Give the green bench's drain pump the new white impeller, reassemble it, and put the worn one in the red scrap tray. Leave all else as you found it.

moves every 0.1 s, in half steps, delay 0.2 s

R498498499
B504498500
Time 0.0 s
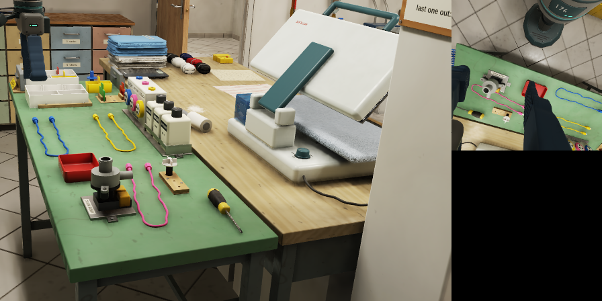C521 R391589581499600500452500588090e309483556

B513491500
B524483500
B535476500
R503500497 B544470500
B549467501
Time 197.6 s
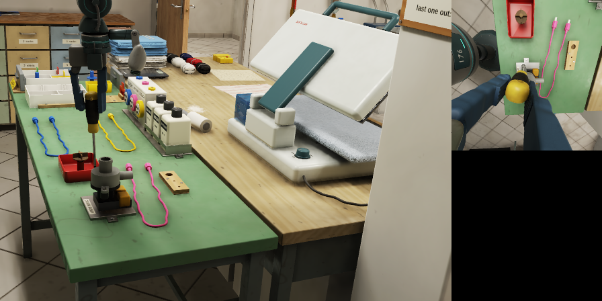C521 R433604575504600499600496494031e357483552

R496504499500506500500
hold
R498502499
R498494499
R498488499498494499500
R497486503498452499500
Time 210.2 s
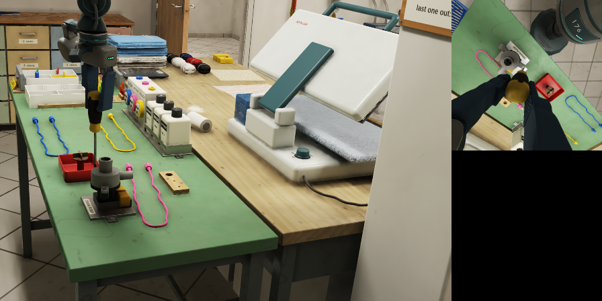C521 R428603578497600503409496541031e356483552

R498498489498380499500
R498498489498380499500
R499496489498380499500
R503496492500380500500
R504498493500380500500
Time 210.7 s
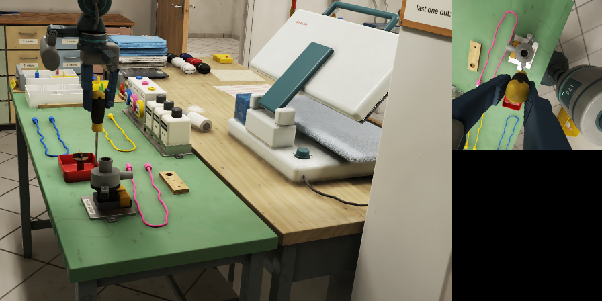C521 R428603575497600499423497436031e356483552

R506500494498388499500
R504506495498430499500
R498512499500482500500
R493510502501544498500
R490504505501594498500
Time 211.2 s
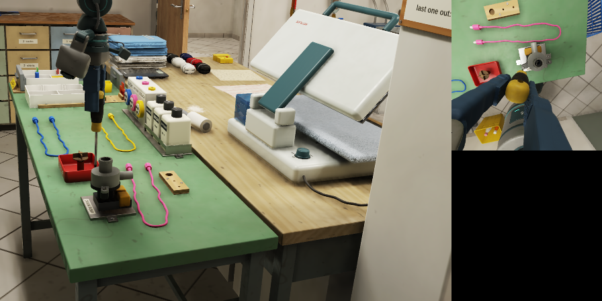C521 R429605574498600496499496400031e357483552

R492504506502618501500
R493504508502622501500
R495504509502622501500
R497504509501622498500
R499504510501622498500
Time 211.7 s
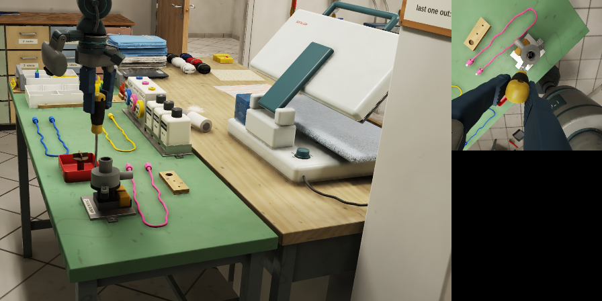C521 R428605575496600499422496438031e357483552

R501504509501622498500
R504504508503624499500
R504504506503624499500
R507504504501622498500
R508504503501622498500
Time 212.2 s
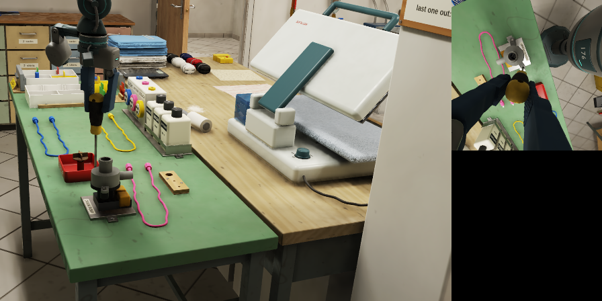C521 R428605578497600503410496543031e357483552

R508504501501622498500
R509504499501622498500
R508504496500622500500
R506504494500622500500
R505504491501622498500
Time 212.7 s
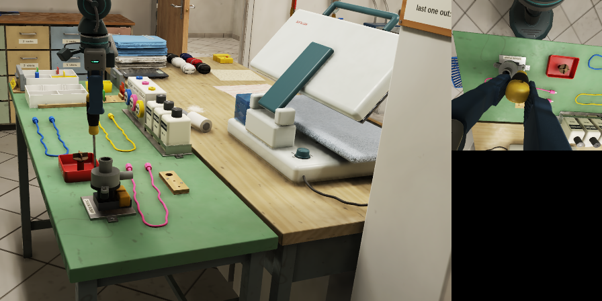C521 R431605579501600504499496600031e358483552

R501504490501624498500
R502504488500624500500
R499504489500622500500
R496504488500622500500
R493504489501614498500
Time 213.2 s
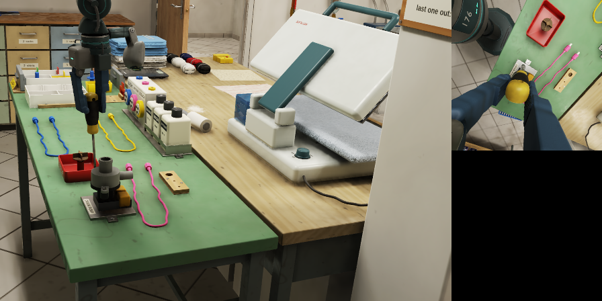C521 R433605576504600501589496545031e357483552

R494504492500574500500
R497504497500528500500
hold
hold
R496494499
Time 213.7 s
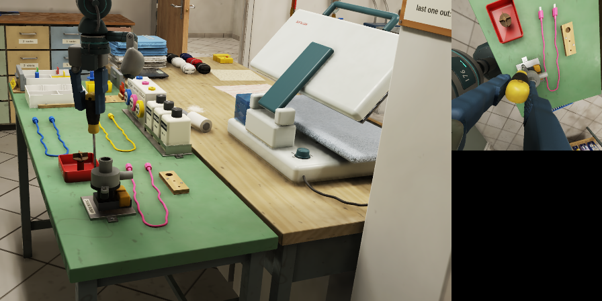C521 R432605575504600498598496482031e357483552

R498488499500494500500
R499486504500452500500
R499492508500406500500
R499496510500384500500
R497498509500380500500
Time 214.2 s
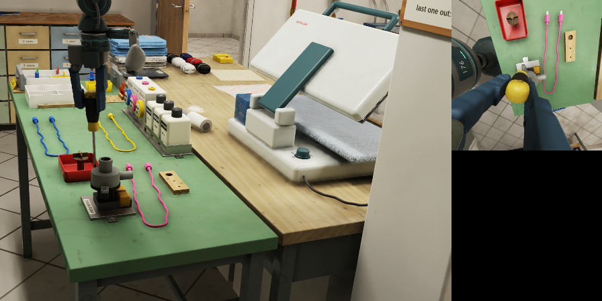C521 R433603576504600499599496517031e356483552

R495498509500380500500
R493498508500380500500
R491496508500380500500
R488498504500380500500
R487498502500380500500
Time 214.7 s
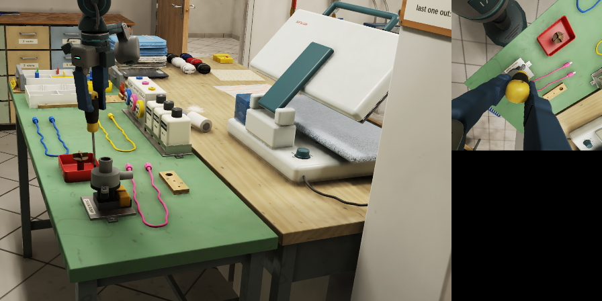C521 R432603578503600503529496596031e356483552

R487498500500380500500
R488496498499380502500
R489498496497380501500
R489498494498380499500
R490498492500380500500
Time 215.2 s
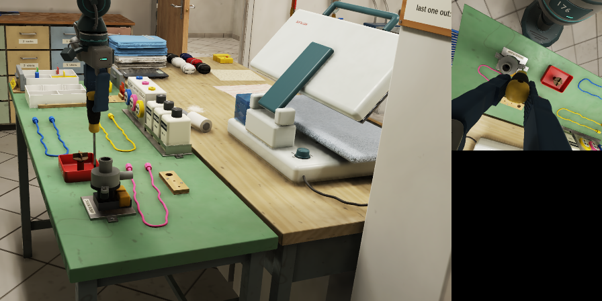C521 R429603578498600504427496568031e356483552

R492496491500380500500
R495498490498380499500
R497498490498380499500
R497498490498380499500
R501498490498380499500
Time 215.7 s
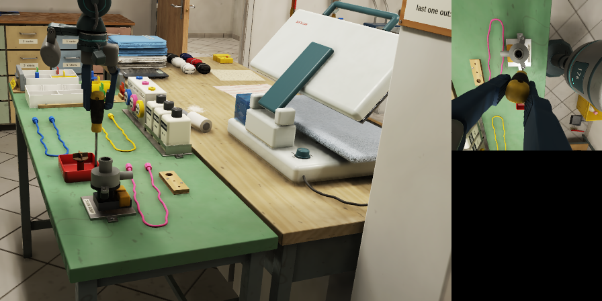C521 R428604576496600500407496465031e356483552

R503498491498380499500
R505498491498380499500
R506498494500388500500
R503506497500430500500
R500512500501482498500
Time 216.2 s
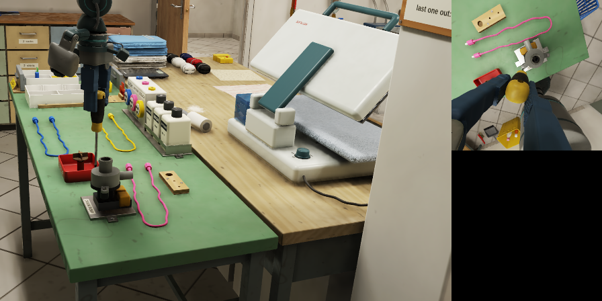C521 R429604574498600496488496401031e357483552

R495508503501542498500
R490504503500586500500
R492504506500608500500
R491504508502614501500
R493504508503614499500
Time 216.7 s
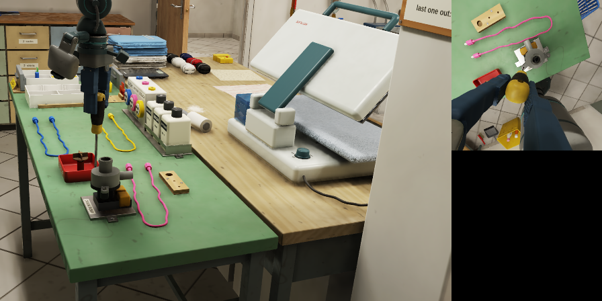C521 R428605574497600497450496413031e357483552

R495504509503614499500
R499504510502614501500
R501504509502614501500
R501504509501612498500
R502504507501614498500
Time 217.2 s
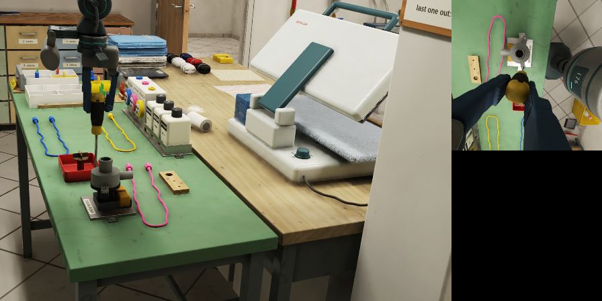C521 R428605577496600501400496499031e358483552

R504504506501614498500
R507504504503614499500
R508504503501614498500
R506504500501614498500
R507504498501614498500
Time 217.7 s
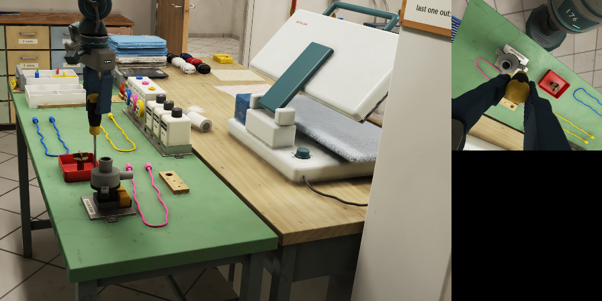C521 R430605579499600504448496585031e358483552

R508504496501614498500
R506504494501614498500
R504504493501614498500
R503504491501614498500
R503504491500606500500
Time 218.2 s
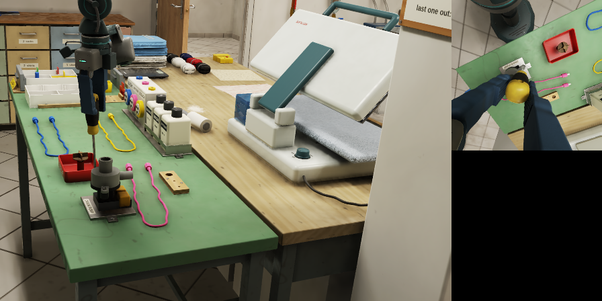C521 R432605578503600503546496589031e357483552

R500504494500570500500
hold
hold
hold
R497492497
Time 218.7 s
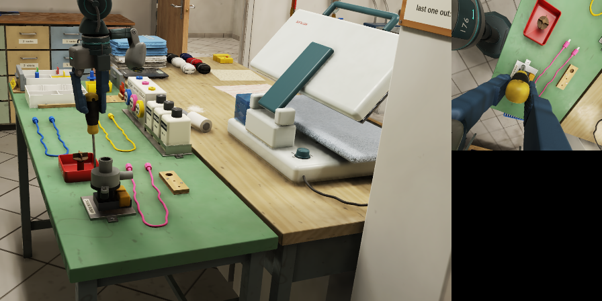C521 R433605577504600501582496556031e357483552

R499476497498506499500
R505448497496506499500
R516418495492506497500
R544410489491506497500
R579428485489506496500
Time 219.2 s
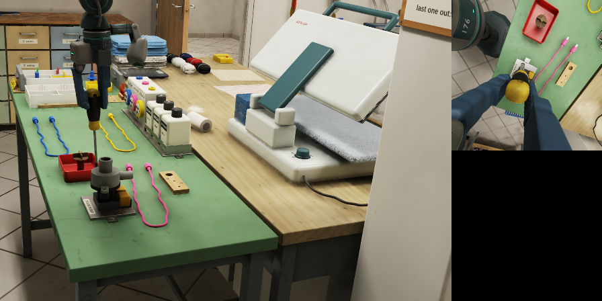C521 R435596576505600499584496554031e353482551

R608446482486506497500
R616462480485506495500
R620478477485506493500
R618490477485504493500
R620504477485504493500
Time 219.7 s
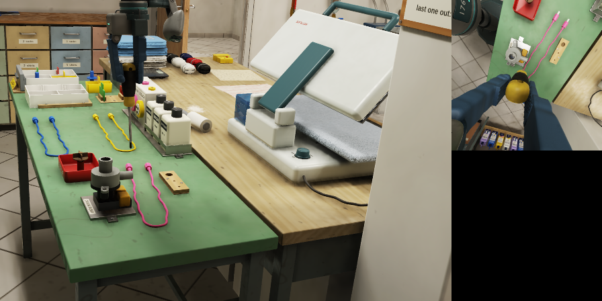C521 R462584572508599487587500550031e370487555

R621514480486506491500
R619524479486506491500
R615534480486506491500
R608548480486504491500
R601560482486504491500
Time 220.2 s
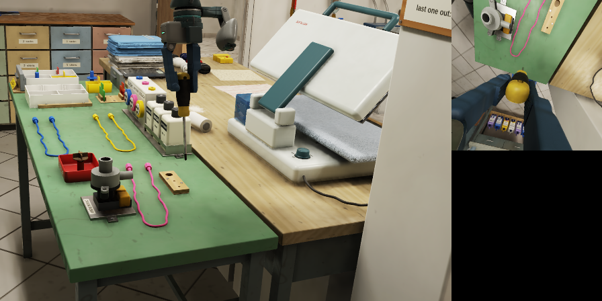C521 R494589567512596474589501545031e396503560

R592576485486504491500
R578588487486504491500
R559600488486504491500
R541604493486504491500
R520592496490504492500
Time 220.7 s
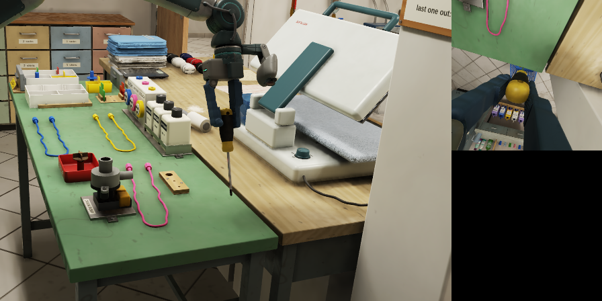C521 R517610563516591462591501541031e417527565

R506572502
R494548513503500499500
R485538525509500503500
R480540542518500508500
R474550552526500511500
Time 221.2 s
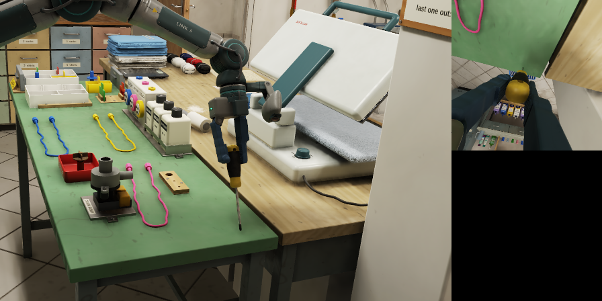C521 R520628564518590460592499539031e421536567

R473564554532498513500
R474568550533498513500
R476572545533500513500
R480572540533500513500
R483574532530500512500
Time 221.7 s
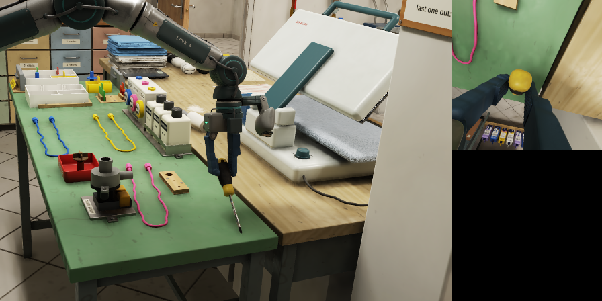C521 R514644578508598483592500539032e424541567

R488570523526500511500
R490556516
R493540508509500503500
R494524506
R495514503
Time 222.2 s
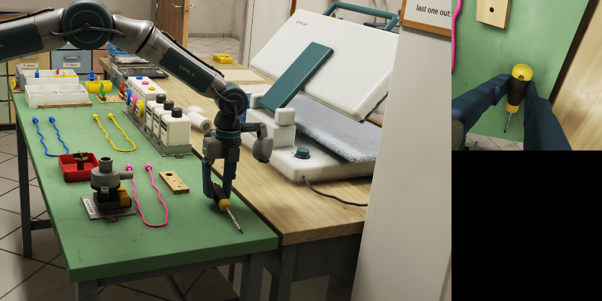C521 R512660583501600499592500539032e428550565

hold
hold
R496502501502498501517
hold
hold
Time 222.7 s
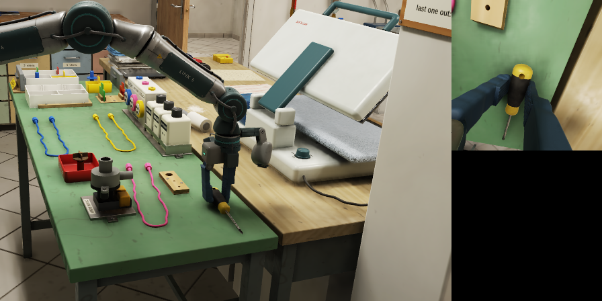C521 R511661583500600499592500540031e428552565

hold
hold
hold
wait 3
R495496503
hold
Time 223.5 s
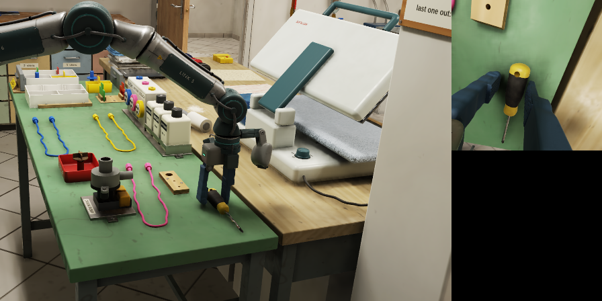C521 R511662583500600500592500540048e428552565

hold
hold
R499492502
R501484503
R501458503
R497432501
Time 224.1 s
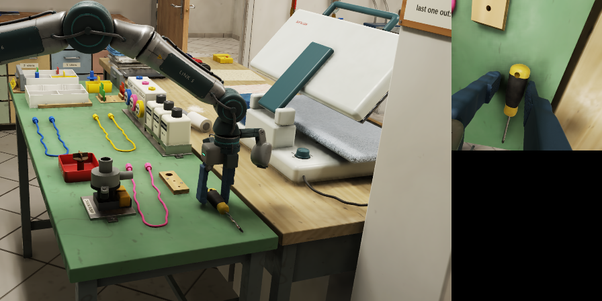C521 R511661584500600500592500540048e428551565

R496410501
R496404499
R496394499
R496394501
R496412501
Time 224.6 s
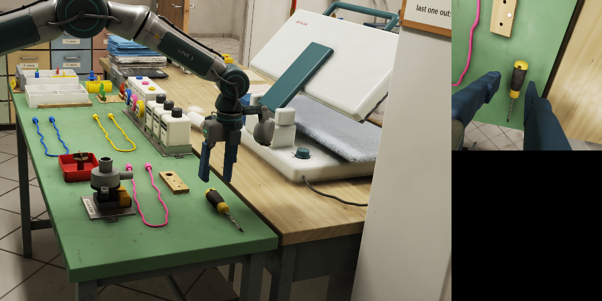C521 R512642584500600500592500540048e424539564

R496440501
R497470501
hold
hold
hold
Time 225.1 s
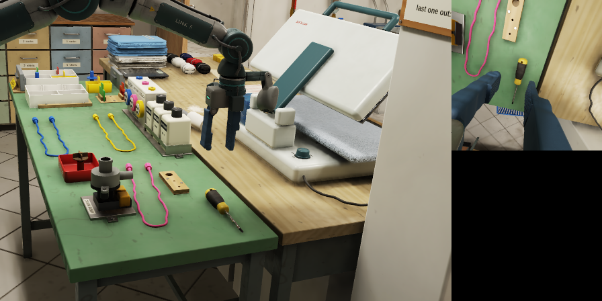C521 R512625584500600500592500540048e421534563

R496496499
hold
hold
hold
hold
hold
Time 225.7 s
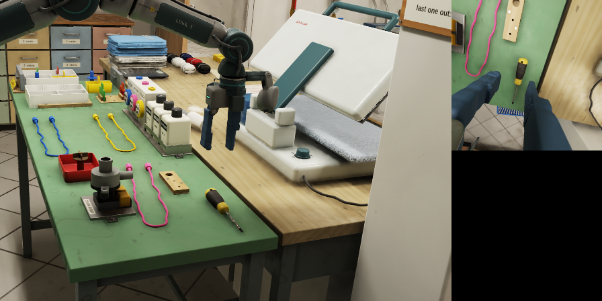C521 R512625584500600500592500540048e421534563

hold
hold
hold
hold
hold
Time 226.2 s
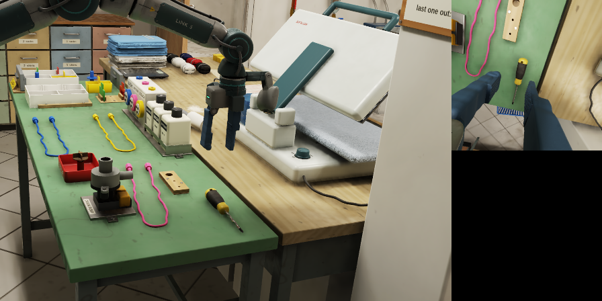C521 R512625584500600500592500540048e421534563

done
